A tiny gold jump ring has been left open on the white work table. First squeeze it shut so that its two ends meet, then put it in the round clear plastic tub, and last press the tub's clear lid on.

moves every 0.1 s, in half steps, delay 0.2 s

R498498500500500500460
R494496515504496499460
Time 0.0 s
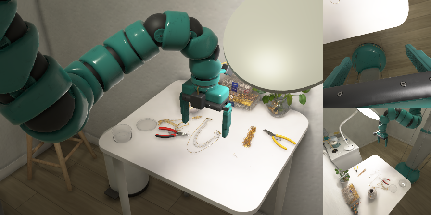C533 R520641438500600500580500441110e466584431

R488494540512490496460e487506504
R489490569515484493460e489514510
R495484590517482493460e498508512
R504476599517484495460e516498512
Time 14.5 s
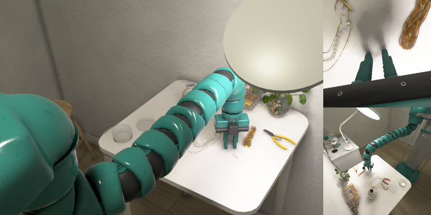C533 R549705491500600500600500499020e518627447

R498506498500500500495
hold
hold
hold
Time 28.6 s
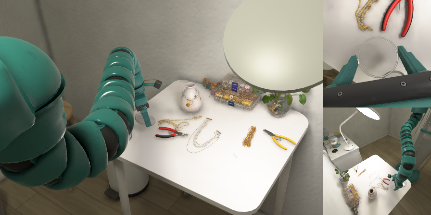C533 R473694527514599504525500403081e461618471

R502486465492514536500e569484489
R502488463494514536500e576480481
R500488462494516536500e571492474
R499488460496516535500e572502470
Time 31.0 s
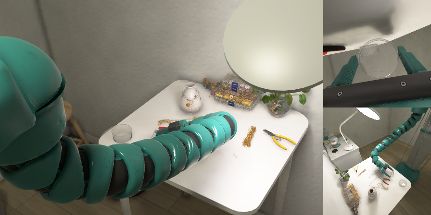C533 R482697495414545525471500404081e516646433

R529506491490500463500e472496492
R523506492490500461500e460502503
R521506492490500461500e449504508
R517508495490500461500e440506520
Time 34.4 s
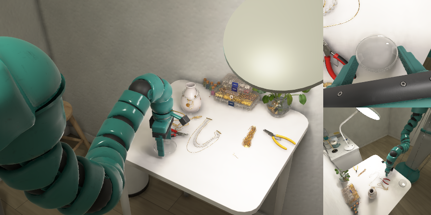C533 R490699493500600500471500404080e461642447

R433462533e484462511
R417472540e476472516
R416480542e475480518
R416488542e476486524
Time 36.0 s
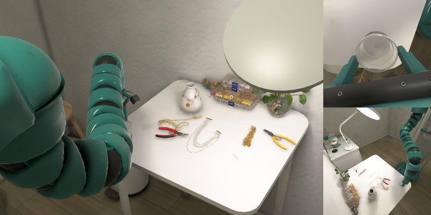C533 R450692515500600500471500404080e452627460

R498512502e512492502
R500510502e515490504
R500510502
R500510500
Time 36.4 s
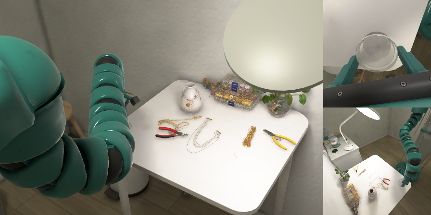C533 R450694515500600500471500404080e453626461

R498512498
R498512498
R500512500
R500516500
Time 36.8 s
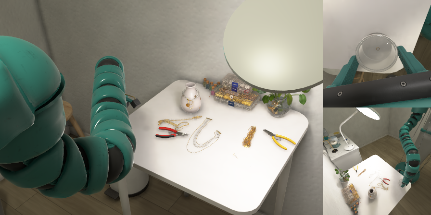C533 R450697515500600500471500404080e454627461

R500518500
hold
R500512498
R500504498
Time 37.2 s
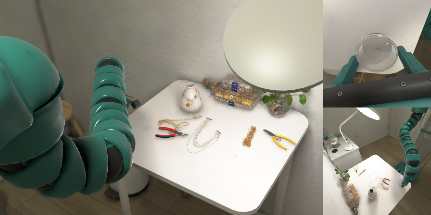C533 R450697516500600500471500404080e454627461

R500496498
R500488498
R498486498
hold
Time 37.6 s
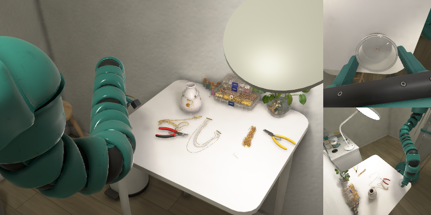C533 R450697516500600500471500404080e454627461

hold
hold
R498504500
R498508500
R498508498
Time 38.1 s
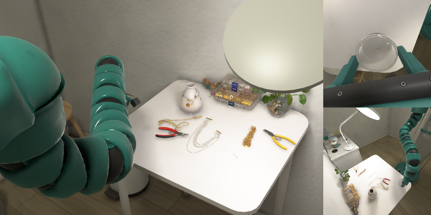C533 R450696515500600500471500404080e454626461

R498504498500500500520
hold
hold
hold
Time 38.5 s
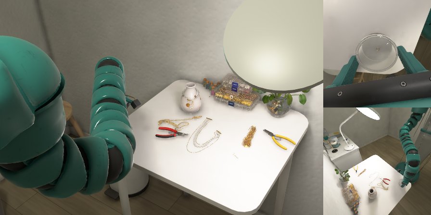C533 R450697516500600500471500404080e454627461

hold
R498500498
R498496498
R498474498
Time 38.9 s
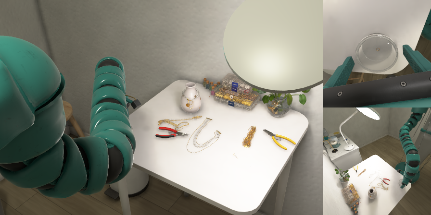C533 R450698516500600500471500404100e454627461

R500448500e506468501
R498424500e521434505
R500412500e530414507
R498418498e525414506
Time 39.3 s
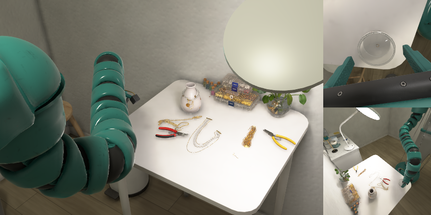C533 R450690516500600500471500404100e454624461

R500438498e519434505
R498466498
hold
hold
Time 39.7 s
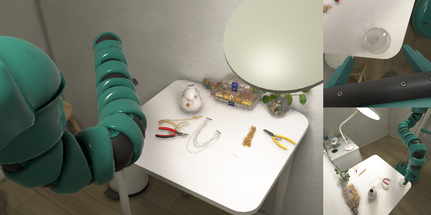C533 R450675515500600500471500404100e460607461

hold
hold
hold
hold
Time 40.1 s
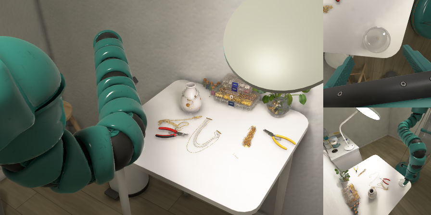C533 R450675515500600500471500404100e460607462

hold
hold
hold
hold
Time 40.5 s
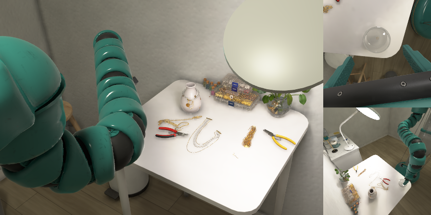C533 R450675515500600500471500404100e460607462

done
